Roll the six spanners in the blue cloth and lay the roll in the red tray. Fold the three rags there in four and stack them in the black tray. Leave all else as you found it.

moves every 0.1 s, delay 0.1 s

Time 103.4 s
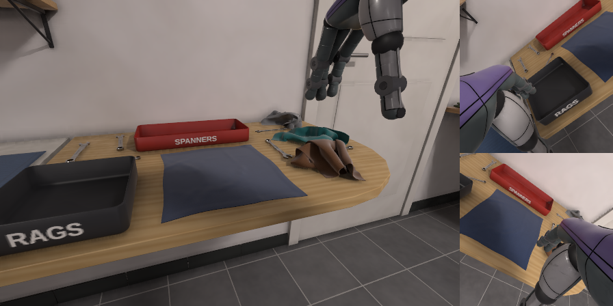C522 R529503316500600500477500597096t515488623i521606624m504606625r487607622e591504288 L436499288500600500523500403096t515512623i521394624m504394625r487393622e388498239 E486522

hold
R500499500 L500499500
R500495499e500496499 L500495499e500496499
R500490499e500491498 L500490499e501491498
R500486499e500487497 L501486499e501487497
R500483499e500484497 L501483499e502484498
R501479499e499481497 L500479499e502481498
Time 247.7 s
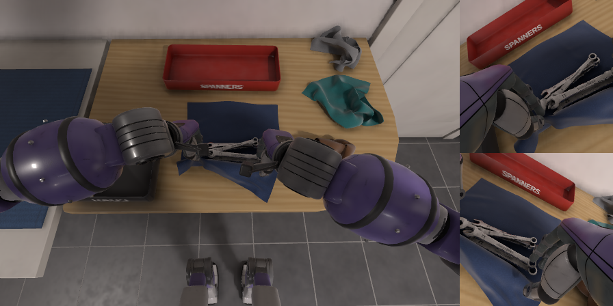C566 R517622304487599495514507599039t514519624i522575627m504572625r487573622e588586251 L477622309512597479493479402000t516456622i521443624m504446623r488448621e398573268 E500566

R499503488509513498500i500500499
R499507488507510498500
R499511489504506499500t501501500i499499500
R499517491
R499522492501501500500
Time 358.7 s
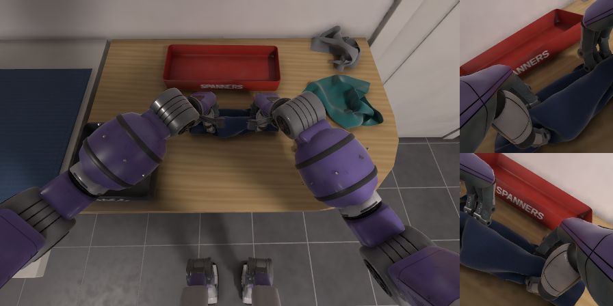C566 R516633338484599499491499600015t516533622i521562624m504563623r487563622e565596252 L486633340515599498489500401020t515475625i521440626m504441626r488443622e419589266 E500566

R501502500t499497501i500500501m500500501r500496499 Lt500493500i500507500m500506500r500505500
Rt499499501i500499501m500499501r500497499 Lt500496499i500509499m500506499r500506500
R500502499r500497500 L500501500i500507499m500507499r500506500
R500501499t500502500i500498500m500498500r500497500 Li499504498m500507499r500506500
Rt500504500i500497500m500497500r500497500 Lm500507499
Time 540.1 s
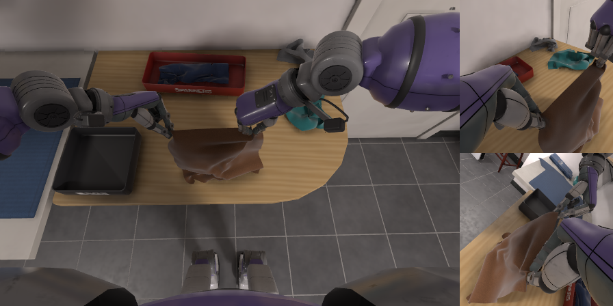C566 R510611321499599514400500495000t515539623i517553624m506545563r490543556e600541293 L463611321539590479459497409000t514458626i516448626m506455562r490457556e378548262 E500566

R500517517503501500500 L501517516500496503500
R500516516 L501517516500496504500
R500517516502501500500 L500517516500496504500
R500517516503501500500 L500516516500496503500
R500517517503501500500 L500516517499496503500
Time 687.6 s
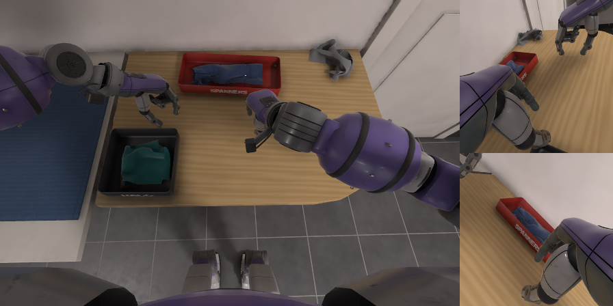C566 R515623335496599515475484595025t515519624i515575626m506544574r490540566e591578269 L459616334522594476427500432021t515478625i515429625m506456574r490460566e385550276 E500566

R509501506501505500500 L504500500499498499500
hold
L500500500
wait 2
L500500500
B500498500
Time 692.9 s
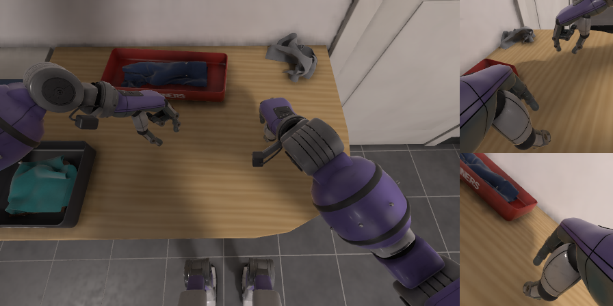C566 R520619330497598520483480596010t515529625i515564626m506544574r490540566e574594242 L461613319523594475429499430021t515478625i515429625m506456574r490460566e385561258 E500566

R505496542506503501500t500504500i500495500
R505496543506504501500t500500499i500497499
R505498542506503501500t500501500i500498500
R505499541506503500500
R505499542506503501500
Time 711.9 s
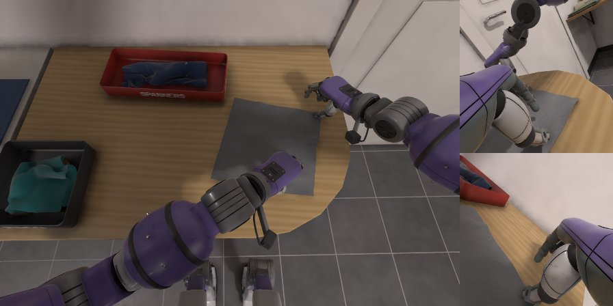C566 R554626349478593531460463583025t514518625i515574625m506543575r490540566e609564254 L532626296532593516432534435017t515475625i515431625m506457574r490460566e435599236 E500566

hold
Rt500500499 Lt501505500
R500501499t501499499i500501500 L499501500t501508500i500497501
R500496499 L499496500t501512499i500494500
R499489499t501498500 L499490500499499500500t500512500
R498487498497504500500t501500500 L497488503498496501500
R499490494494509500500t500501501 L492489508496492502500t499498500
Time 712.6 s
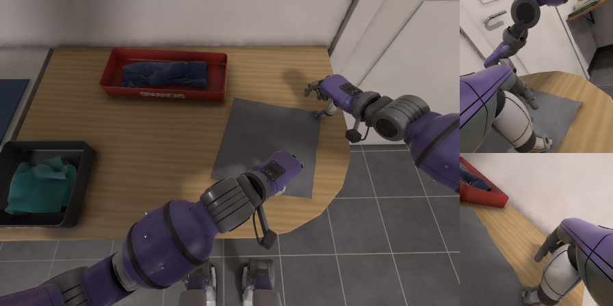C566 R553622349478593530461464585027t515517624i515575625m506544575r490540566e609564253 L531623296531594516434533433032t516488624i515425625m506457575r490460566e436599236 E500566

R499493488492511500500 L485492514494490502500t499494500
R498494483492512499500 L479494520494489502500
R497495480492512499500 L475495524494489503500t500497500
R497497478492512500500 L473497526494489503500
R497498478492512500500 L475498524494489503500
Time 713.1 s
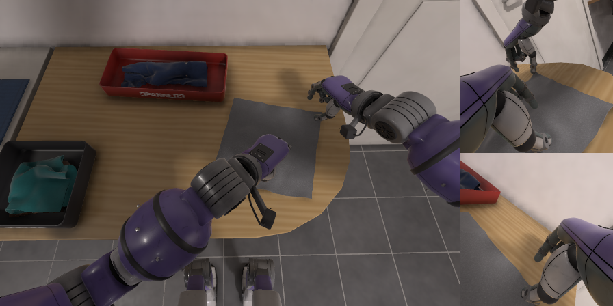C566 R553619340484597520480477595026t515518625i515575625m506544575r490540566e606570244 L520620306524596511447522418027t515482624i515425625m506457575r490460566e437599238 E500566

R496500478492512500500 L477499523494489503500
R495501477492513501500 L477500523493489502500
R494502476492514502500 L476502523493488502500e495498518
R493503476492513502500 L477502522493488502500e491496522
R492504476492513502500 L479502521493488502500e495497519
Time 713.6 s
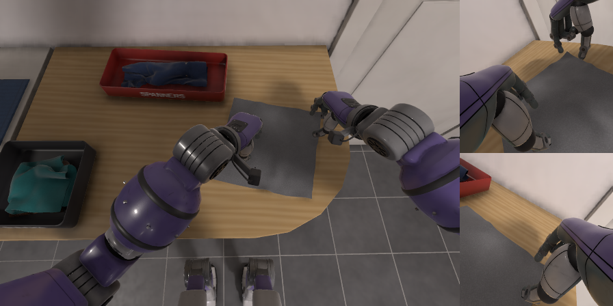C566 R550620328485598511502489599026t515518625i515575625m506544575r490540566e602576237 L508620317519598504463511408027t515482624i515425625m506457575r490460566e436598246 E500566

R492504478493513502500 L482503520493489501500
R493506481493512502500 L485505519494490501500
R494509486495508501500 L490507514496493501500
R496511491 L494510509
R498508496500500500500 L497508504
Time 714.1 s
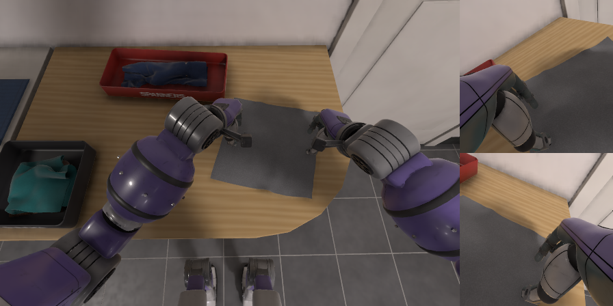C566 R547623318483599503522501598026t515518625i515575625m506544575r490540566e596581232 L501623326518598496479500402027t515482624i515425625m506457575r490460566e437598251 E500566

R499503499
hold
L500500500
hold
R500503500 L500503501500501500500
R500506500500501500500 L500506501
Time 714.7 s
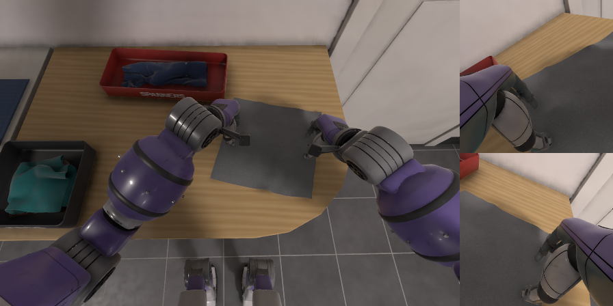C566 R547625317483598504521500598026t515518625i515575625m506544575r490540566e596581232 L500625327518598497479501402027t515482624i515425625m506457575r490460566e437598251 E500566

R500508499500502500500 L500507501500501501500
R501507499 L500507501500502501500
R501505499
R500502500
hold
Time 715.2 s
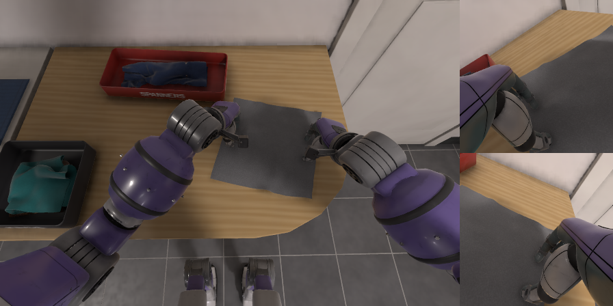C566 R547628317483598504523500597026t515518625i515575625m506544575r490540566e595582230 L500627327517599496476500403027t515482624i515425625m506457575r490460566e436598251 E500566

L500500500
hold
R500501500 L500502500
R500503500 L500503500
R500504500 L500504500
R500504500 L500504500
R500505500 L500505500
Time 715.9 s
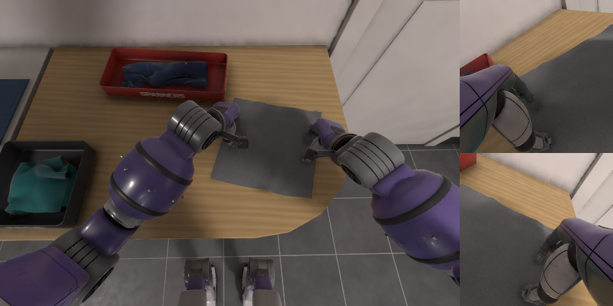C566 R547628317483598504523500597026t515518625i515575625m506544575r490540566e595583230 L500628327517599496476500403027t515482624i515425625m506457575r490460566e436598251 E500566

hold
hold
Rt500500499
R500504500499500500500 Lt500499500i500501500
Ri499501500 L500504500499500500500t500493499i500507499m500500498r500500499
R500503500498500500500 L500503500t501487498i501513498m500500497r500500497
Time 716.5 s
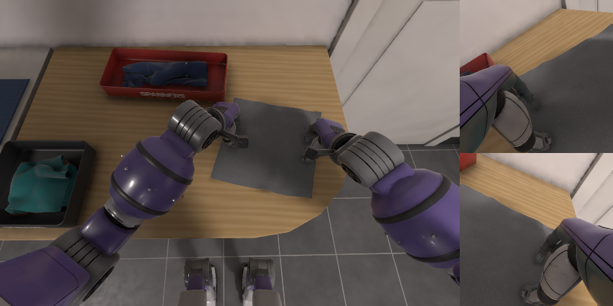C566 R547628318483598504523500597025t515518624i515574625m506544575r490540566e595583231 L500628327517598495476499403022t515479624i516429624m506457573r490460565e437598252 E500566

R500504499t500500501 Lt501485498i501513498m500500497
Ri500502501 Lt500491499i500507499m500500497r500500497
Lt500498500i500501500m500500497r500500497
Lt499501501i499498501m500500497r500500497
Lt499502501m500500497r500499497
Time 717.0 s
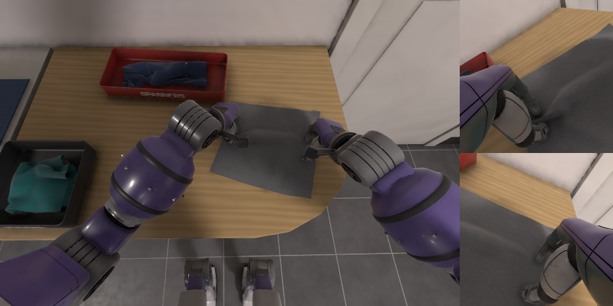C566 R547628318483598503523501597026t515518625i515575625m506544575r490540566e595583231 L500629327517598495476499403007t516469623i516437624m506457569r490460561e437598252 E500566

Lt499503501i499498501m500499498r500499499
Rt500504500i500497500 Lt499498500i500502500m500499500r500499501
R500504500t500510500i500491500 L500503500t501487497i502513497m500500501
Rt500513500i500488500 L500504501t502476491i504524491m500500499r500499500
Rt500512500i500487500 Lt503473488i505526487m500500498r500499498
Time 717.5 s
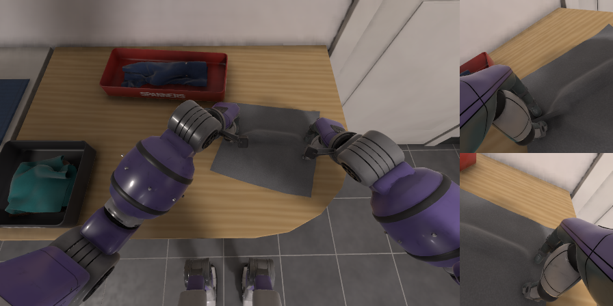C566 R547628318483598503523501597011t515529625i515567626m506544575r490540566e595583231 L500629328517598495476499403000t516460621i517446622m506456567r490458560e437598252 E500566

Rt501509498i501490498m500500499 Lt502477489i504522489m500500497r500499497
Rt502522492i504478492m500500497r500500498 Lm500499497
Rt503532485i506469485r500500497 L500503500t502477489r500499498
Rt503527487i505474487m500500497r500500497 Lt502476489i504524488
R500503500m500500497r500500497 Lt503475489
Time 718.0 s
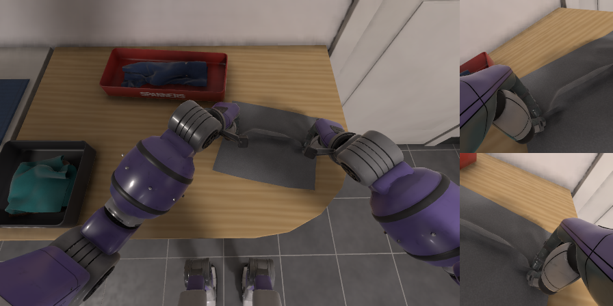C566 R547629318483598502523502597000t516540622i517554623m506544571r490540563e595583231 L500629328517598496476500403000t517460621i517446623m506455563r490457557e437598252 E500566

Ri505476487m500500497r500500497 L500504500r500500499
R500504500t503524489i504478489m500500497r500500497 Lt502477490i504523489
Rt502519493i503483493m500500497r500501497 Lt501481492i503519491m500500499
Rt501514495i502488495m500500497r500501497 Lt501484494i502516493
R500504500t500510497i500491497m500500497 Lt501489496i502511496
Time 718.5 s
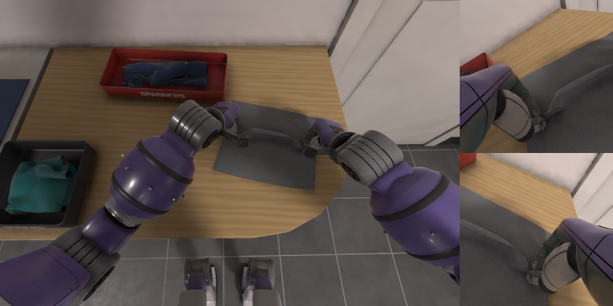C566 R547629318483598503523501597000t517540623i518554624m506544567r490541558e594583231 L500629328517598496476500403000t516460622i517446623m507455562r490457556e437598252 E500566

Rt499507498i499494498m500500497r500501498 L500504500t500493498i501507498
R501504500t500504499i500497499 L500504501t500495499i501505499
R501504501t500502500i500499500m500501499r500501500 Lt499497499i500503499
Rt500501500i499500500m500501501r500500502 Lt499498500i500501500m500500501r500500501
R501504501t499500500i500501500m500500503r500500503 L500504501t499499500i500499500m500500503r500501502
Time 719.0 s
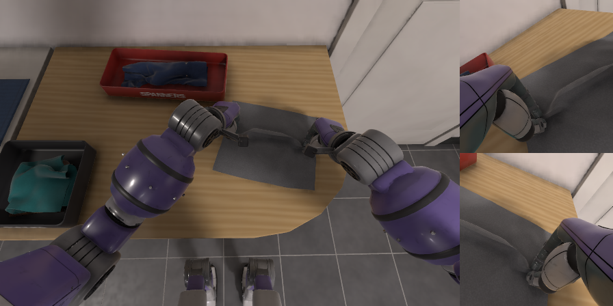C566 R547629318483598502523502597000t516539623i516555624m507545564r490542558e594583232 L500629328517598496476500403000t516461623i516446624m507455563r490457556e437598252 E500566

Ri500502501m500499504r500499503 Lt499500501m500501504r500501503
Rm500499504r500499503 L500504501t499501501i499499501m500501504r500501503
R501504501t499499500m500500503r500499503 L500504501i499498501m500501504r500501503
R501504502i499503501m500500503 L500504502r500501503
Rr500500502 Li500499500m500500503r500501503
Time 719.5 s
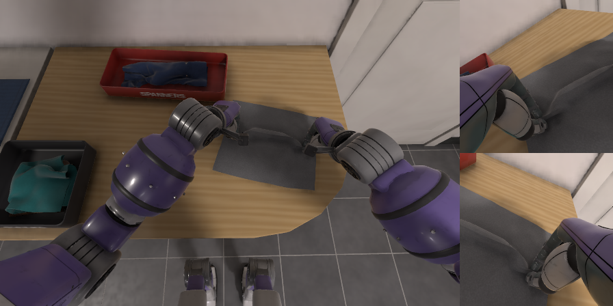C566 R547629319483598502523502597000t516537624i517554624m507544570r490541562e594583232 L501628329517598495476499403000t516463624i516445625m507457569r490459561e437598253 E500566

Rm500500502r500500502
Lm500500502r500500502
Rm500500501 Lt499500500
Rr500500501 Lm500500502
Rm500500501
Rt500502500i500502500 Lt499498499i500501500r500500501
Rt500507498i500497499m500500499r500500499 Lt500493498i501506499m500500499r500501500
R501503501t501513496i502491497m500500497r500500497 L499503501t501487496i502512496m500500497r500500497
Rt501515494i502488495 Lt501485495i502513495
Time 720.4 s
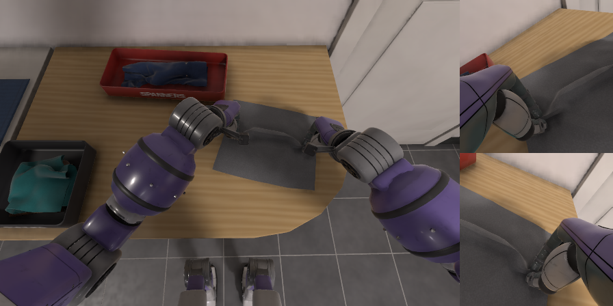C566 R547629319483598502523502597000t516538623i517554624m507544571r490541563e594583232 L500628329517598495476499403000t516461624i517446625m507456571r490460563e437598253 E500566

R501502500t501515495m500500497r500500497 Li502513494m500500497r500500497
Rm500500497r500500497 Lt501485494m500500497r500500497
Rm500500497 Lm500500497
Ri502488495m500500497r500501497 Lm500500497r500499497
Rm500500497 Lm500500497
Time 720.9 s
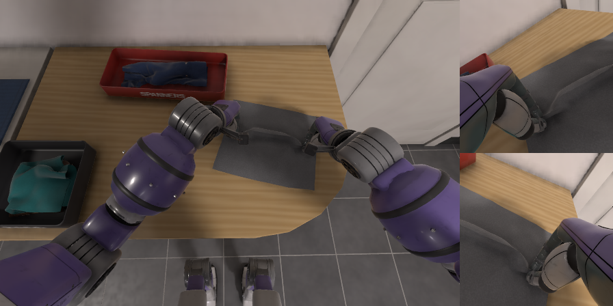C566 R547629319483598502523502597000t516539624i517554624m507544567r490541559e594583232 L500628329517598495476499403000t516460623i516446624m507456567r490459559e437598253 E500566

Rm500500497r500501498 Lm500500497r500499498
Rm500501498r500501498 Lm500499498r500499499
Rm500501498 L500501500
R501496501501500500500r500501499e492500495 L500496501m500499499r500499499e505496496
R501486502e486497491 L500486502501500500500e509488494
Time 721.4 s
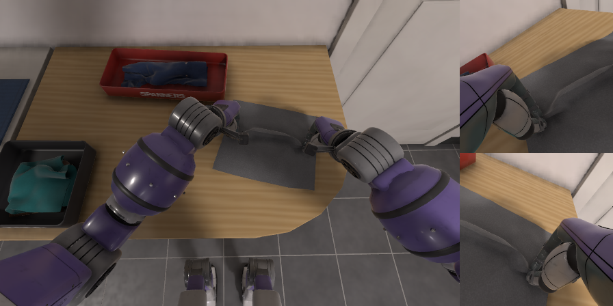C566 R547628319483598503523501597000t516539624i517554624m507545563r490543556e593584232 L500628330517598495476499403000t516460623i516446624m507455563r490457556e438599253 E500566

R500477503e484491492 L500476502e510480494
R500471502501501500500e484487494 L500470502501500500500e510476495
R500473501e487484494 L500473501e508475495
R500475501501500499500e488483494 L500475500e506475495
R500479500e489483495 L500479500e505475495
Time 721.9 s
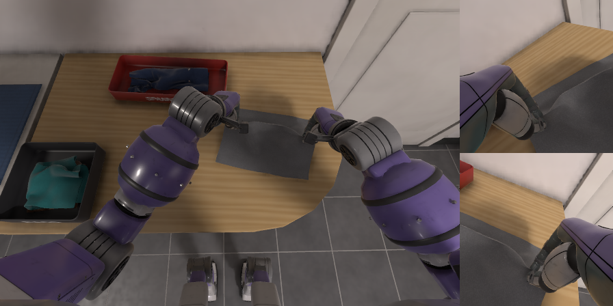C566 R547627326483598505523499597000t516540624i517554624m507545563r490543555e586591234 L500627336517599497476501403000t516460623i516446624m507455563r490457555e442600256 E500566

R500480500e489483495 L500480500e505475495
R500482499e488483494 L500482499e505475494
R500486497499500500500e486483492 L500486498e506475492
R500496495498500500500e485488492 L500496496499500501500e506480491
R500503496498500500500e489496494 L500504496498500500500e504491493
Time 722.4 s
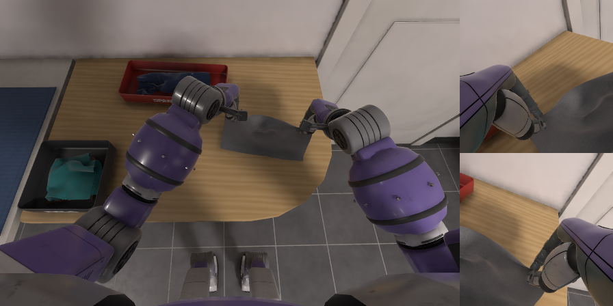C566 R547631333483598504523500597000t516540624i517554624m507545563r490543555e579593239 L500631344516599496476500403000t516460623i516446624m507455563r490457555e445598261 E500566

L500505497
hold
hold
hold
hold
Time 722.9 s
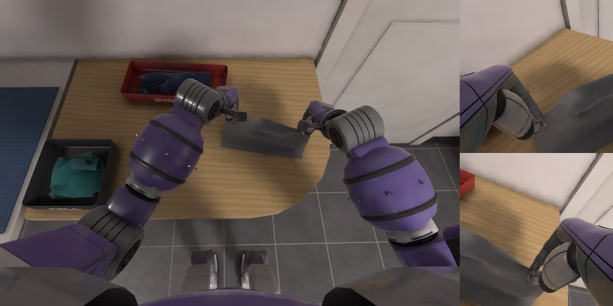C566 R547633333483599502523502597000t516540624i517554624m507545563r490543555e578594238 L500633343517598495476499403000t516460623i516446624m507455563r490457555e446598260 E500566

L500498501
R499494500 L499494500500499500500e497500502
R499488500500498500500 L499488499501498500500e494499503
R498483499501497500500 L498484496501497500500e490498504
R498480498501497500500 L497481494501496500500e486497505
R496484496501496501500 L495484491500496500500e484497504
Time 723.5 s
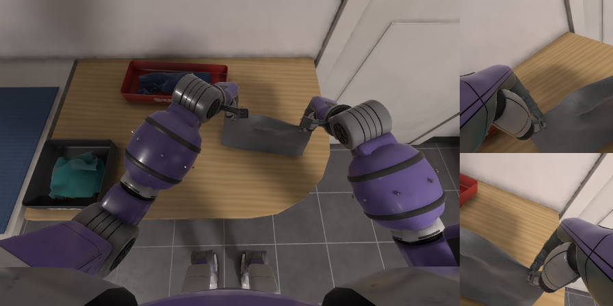C566 R546627332483599503520501598000t515540624i517554624m507545563r490543555e580593239 L499627342517599497481500402000t516460623i516446624m507455563r490457555e442598261 E500566

R494487495501496500500 L493487489500496500500e483497502
R492492492500496500500 L491491486500496500500e486500495
R489493490500495500500 L489493483500496500500e489502488
R488495488500495500500 L488495481500496500500
R489496488500496500500 L487496480500495500500
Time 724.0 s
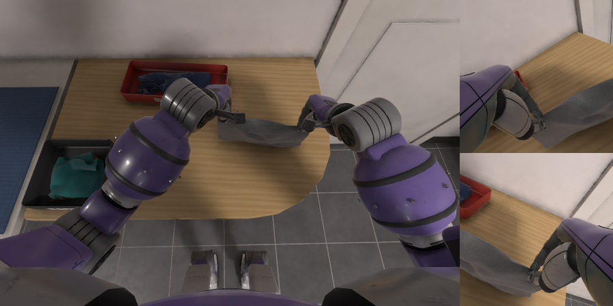C566 R541622327483598502511500599000t515540624i517554624m507545563r490543555e582592238 L494621333517598499489501401000t516460623i516446624m507455563r490457555e435598257 E500566

R489498488500496500500 L487499480499495500500
R489499488500496500500 L489499480499496500500
R490499487500496500500 L490500481500497501500
R491500486500496501500 L490500481500497501500
R491500486500497501500 L491500481500497500500
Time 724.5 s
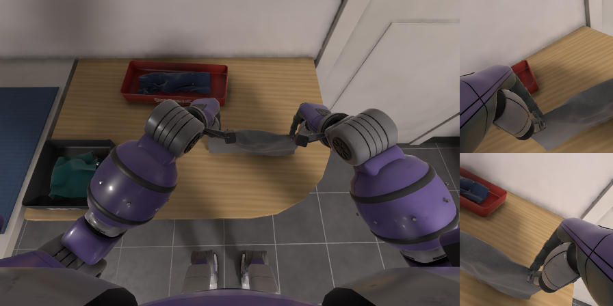C566 R536621320482598501504500600000t515540624i517554624m507545563r490543555e582592233 L488621323517599500496501400000t516460623i516446624m507455563r490457555e430599247 E500566

R491500486499497500500 L491500481500497500500
R492500488 L492500484500497500500
R495500491500498500500 L495500488
R497500495 L498500493
hold
